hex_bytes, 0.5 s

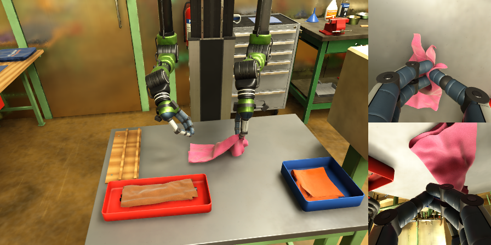R -5 587 839, 64 72 -29, 41 0 91, 0, tips 0 -4 144, 12 4 146, -12 4 146. L 192 602 844, -6 100 1, 1 1 -100, 0, tips 0 8 145, 12 -5 147, -12 -4 147. Base. Camera 1560, -2 54 84, 100 4 0

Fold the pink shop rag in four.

7E88067DC800800800FFF8007DA81080081680F80081E80F8038007D7800800800FFF800800800800800800800800800800800800
